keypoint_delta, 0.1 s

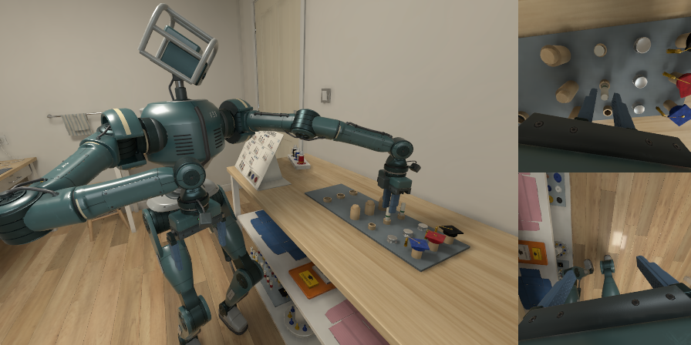R -159 376 473, 0 100 0, -73 0 -68, 110. L 431 410 714, -1 100 0, 7 0 -100, 28. Base. Camera 484, -2 34 94, 100 5 0

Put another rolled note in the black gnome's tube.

R500500500 L500499500499500517501500483 B500500500
